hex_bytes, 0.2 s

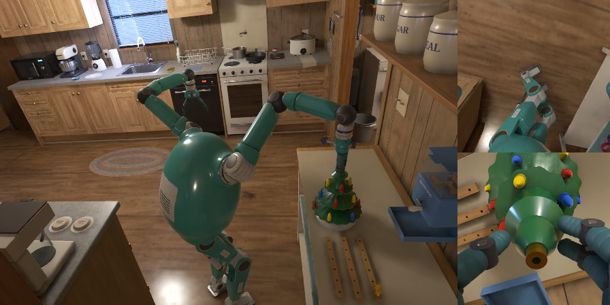R 368 721 964, 0 100 1, 41 -1 91, 41, tips 0 -30 145, 12 29 146, -12 29 146. L -302 730 1722, 0 100 0, 99 0 11, 126, tips 0 75 145, 12 -74 147, -12 -74 147. Base. Camera 1000, -6 53 85, 99 12 0

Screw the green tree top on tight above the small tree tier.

7F68047FE7FB8052FEABE800800800800800800800800800800800800800800800000800800800800800800800800800800800800
